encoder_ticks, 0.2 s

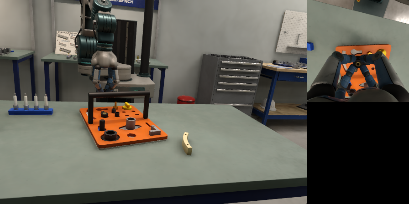R joints 66 -82 -4 133 -1 51 -41, 381 -76 105, 0 1 -100, 53 85 1, 21, tips 0 -20 156, 20 0 157, 0 20 157, -20 0 157. Torso joints 591. Base. Camera 1326 -75 347, -93 21 -29, 19 98 9
2796,1119,2004,3556,2038,2632,1577,21,0,-20,156,20,0,157,0,20,157,-20,0,157,591,0,0,2048

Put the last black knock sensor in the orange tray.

2803,1141,2055,3578,2051,2560,1516,7,0,-6,150,-1,0,146,0,-1,145,2,0,145,591,0,0,2048
